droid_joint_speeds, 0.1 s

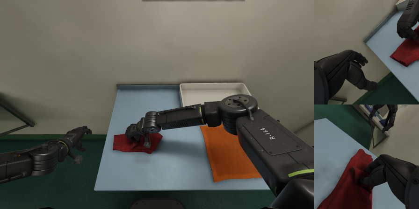R joints 68 10 -112 84 64 -27 8, 416 115 29, 0 0 -100, 19 98 0, 0, tips 13 28 105, 18 42 105, 2 40 106, -11 38 102, -23 64 92. L joints 73 85 -123 131 -11 -43 98, 378 310 102, 17 -2 -98, -98 7 -17, 60, tips 13 -3 104, 18 -76 105, 3 -76 105, -11 -75 103, -22 -75 92. Torso joints 830. Base. Head 0 52. Camera 129 2 674, 62 0 -78, 0 -100 0

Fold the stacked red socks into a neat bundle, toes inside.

[0.02, 0.01, 0.01, 0.03, 0.00, -0.02, 0.01, 1.00, -0.006, -0.049, 0.012, 0.000, 0.046, 0.015, -0.006, 0.047, 0.019, -0.011, 0.051, 0.003, -0.002, 0.012, 0.000, 0.00, 0.00, 0.00, 0.00, 0.00, 0.00, 0.00, 0.26, 0.000, 0.000, 0.000, 0.000, 0.000, 0.000, 0.000, 0.000, 0.000, 0.000, 0.000, 0.000, 0.000, 0.000, 0.000, 0.000, 0.000, 0.000, 0.00, 0.00, 0.00]
